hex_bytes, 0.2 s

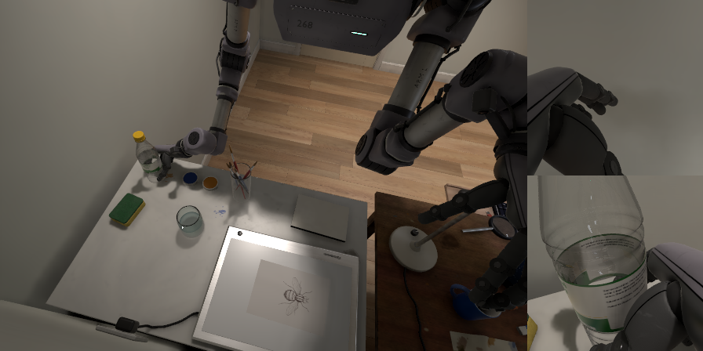R -342 789 536, -48 71 -52, -74 0 68, 53, tips 15 12 124, 23 78 125, 5 81 125, -12 43 55, -28 40 51. L 257 320 109, -50 81 -29, -7 30 95, 96, tips 15 12 123, 26 -105 124, 5 -106 125, -16 -106 122, -40 -102 103. Base. Camera 821, 5 83 56, 100 -6 0

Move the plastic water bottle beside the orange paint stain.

8008008008008008007368047A280D80082D80780083B80D800800800800800800800800800800800800000800800800800800800800800800800800800800800800800800800
